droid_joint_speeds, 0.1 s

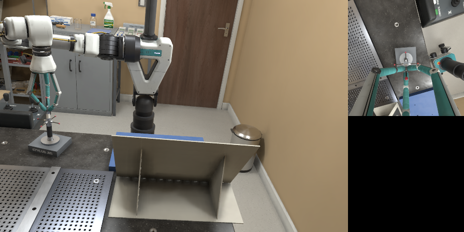R joints 121 79 -97 103 -81 107 79, 439 -406 176, 0 0 -100, -58 81 0, 7, tips 0 -9 199, 9 5 199, -9 5 199. Torso joints 285. Base. Camera 1461 -139 680, -87 19 -45, 15 98 11

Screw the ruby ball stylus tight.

[0.14, 0.00, -0.16, 0.00, 0.02, -0.03, 2.08, 1.00, 0.000, 0.000, 0.000, 0.000, 0.000, 0.000, 0.000, 0.000, 0.000, -0.001, 0.000, 0.000, 0.00]
